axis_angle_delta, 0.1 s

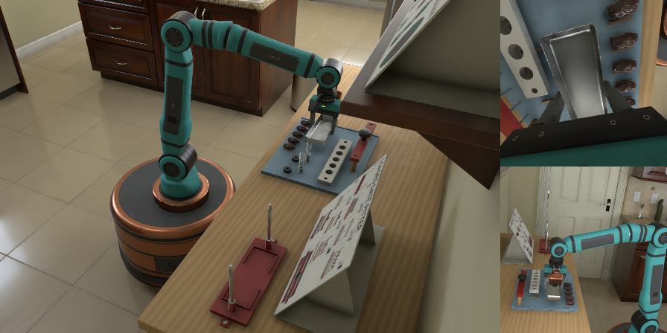R 616 257 62, 0 0 -100, -96 -27 0, 69. Base. Camera 1332 -976 948, -52 60 -61, 75 66 1

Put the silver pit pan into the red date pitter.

position: 0.1 0.0 4.7; gripper: 5.9
